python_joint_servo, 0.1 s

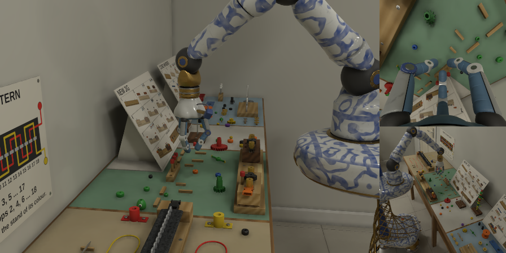R joints -31 41 -35 101 31 49 -32, 530 42 117, -2 1 -100, 97 23 -2, 21, tips 0 -19 146, 16 9 146, -16 9 146. Torso joints 566. Base. Camera 349 1173 503, 15 -95 -27, -99 -16 -1
arm.servo_j([-0.536, 0.717, -0.613, 1.757, 0.537, 0.859, -0.566])
arm.gripper.move(0.021)
arm.move_thumb(0.000, -0.019, 0.146)
arm.move_index(0.016, 0.009, 0.146)
arm.move_middle(-0.016, 0.009, 0.146)
torso.move(0.566)
base.move(0.000, 0.000, 0.000)

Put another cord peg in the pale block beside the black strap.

arm.servo_j([-0.433, 0.802, -0.604, 1.604, 0.546, 0.911, -0.668])
arm.move_index(0.015, 0.008, 0.146)
